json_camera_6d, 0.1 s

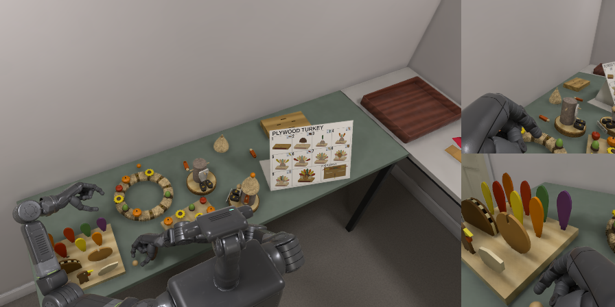R -343 393 1376, -47 85 23, -77 -52 37, 20, tips 15 22 124, 16 72 125, 6 43 74, -10 40 66, -21 39 60. L -464 164 1289, 71 41 58, -19 90 -40, 27, tips 15 -18 124, 15 -76 126, 6 -44 74, -10 -40 66, -22 -39 60. Base. Camera 1374, 7 -65 -75
{"right": {"position": [-0.343, 0.393, 1.376], "rotation": [-0.441, 0.002, -0.898, -0.765, -0.523, 0.375], "gripper": 0.020, "thumb": [0.015, 0.022, 0.124], "index": [0.016, 0.072, 0.125], "middle": [0.006, 0.043, 0.074], "ring": [-0.010, 0.040, 0.066], "little": [-0.021, 0.039, 0.060]}, "left": {"position": [-0.464, 0.164, 1.289], "rotation": [0.684, -0.175, -0.708, -0.186, 0.897, -0.402], "gripper": 0.027, "thumb": [0.015, -0.018, 0.124], "index": [0.015, -0.076, 0.126], "middle": [0.006, -0.044, 0.074], "ring": [-0.010, -0.040, 0.066], "little": [-0.022, -0.039, 0.060]}, "base": [0.000, 0.000, 0.000]}

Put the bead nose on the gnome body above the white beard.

{"right": {"position": [-0.344, 0.397, 1.380], "rotation": [-0.430, 0.007, -0.903, -0.774, -0.517, 0.365], "gripper": 0.021, "thumb": [0.015, 0.022, 0.124], "index": [0.016, 0.072, 0.125], "middle": [0.006, 0.043, 0.074], "ring": [-0.010, 0.040, 0.066], "little": [-0.021, 0.039, 0.060]}, "left": {"position": [-0.464, 0.164, 1.289], "rotation": [0.684, -0.175, -0.709, -0.186, 0.897, -0.401], "gripper": 0.027, "thumb": [0.015, -0.018, 0.124], "index": [0.015, -0.076, 0.126], "middle": [0.006, -0.044, 0.074], "ring": [-0.010, -0.040, 0.065], "little": [-0.021, -0.039, 0.060]}, "base": [0.000, 0.000, 0.000]}
